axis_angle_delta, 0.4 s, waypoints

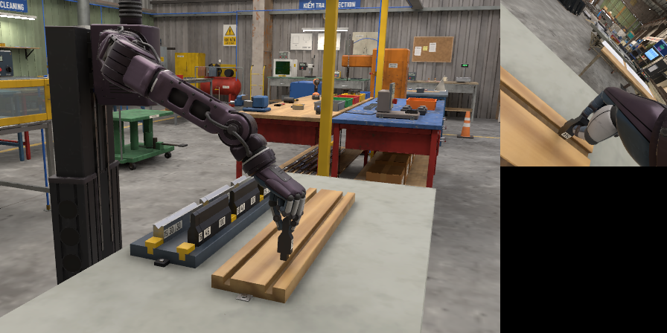R 527 -532 104, 0 0 -100, 96 -28 0, 2, tips 13 28 104, 13 47 106, 5 38 53, -8 35 47, -18 35 43. Base. Camera 542 -1367 404, -10 97 -22, 99 11 2

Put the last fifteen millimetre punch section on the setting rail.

position: -0.2 0.1 0.3; rotation: 0.54 0.65 0.53 0.1; gripper: 0.0; thumb: 0.1 1.2 -0.4; index: 0.2 -1.1 -0.5; middle: 0.0 0.0 0.0; ring: -0.1 0.0 -0.1; little: 0.0 0.0 0.0
base: 0.0 0.0 0.0
